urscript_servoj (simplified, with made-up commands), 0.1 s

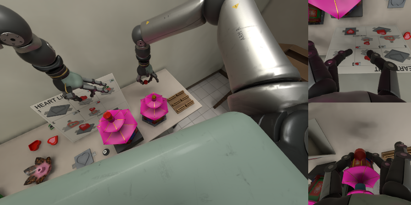R joints 109 19 -128 89 -58 18 -113, 582 -131 951, 1 1 -100, 4 -100 -1, 23, tips 0 -20 144, 23 88 141, 0 20 146, -23 80 144. L joints 125 37 -120 115 -72 22 80, 484 194 1075, -1 -1 -100, -11 99 0, 35, tips 0 27 145, 23 -103 129, 0 -26 147, -23 -102 129. Torso joints 779. Base. Head -20 60. Camera 119 -22 1489, 47 -17 -87, -34 -94 0
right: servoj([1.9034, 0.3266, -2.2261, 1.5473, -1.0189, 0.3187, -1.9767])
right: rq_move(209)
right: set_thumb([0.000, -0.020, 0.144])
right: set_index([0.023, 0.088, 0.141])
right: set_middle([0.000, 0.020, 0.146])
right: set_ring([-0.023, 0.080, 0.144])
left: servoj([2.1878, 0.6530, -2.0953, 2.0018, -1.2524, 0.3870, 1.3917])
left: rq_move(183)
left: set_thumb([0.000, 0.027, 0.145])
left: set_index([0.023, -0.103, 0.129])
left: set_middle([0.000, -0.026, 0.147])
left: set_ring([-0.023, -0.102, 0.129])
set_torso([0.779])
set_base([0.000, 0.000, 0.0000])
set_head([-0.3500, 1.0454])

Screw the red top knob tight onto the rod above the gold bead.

right: servoj([2.0449, 0.3888, -2.2308, 1.7622, -1.0215, 0.3442, -2.2263])
right: rq_move(239)
right: set_thumb([0.000, 0.000, 0.136])
right: set_index([0.023, 0.084, 0.142])
right: set_middle([0.000, -0.010, 0.131])
right: set_ring([-0.023, 0.078, 0.145])
left: servoj([2.1880, 0.6527, -2.0952, 2.0023, -1.2524, 0.3861, 1.3923])
left: rq_move(184)
left: set_ring([-0.023, -0.103, 0.129])
set_base([0.000, 0.000, 0.0002])
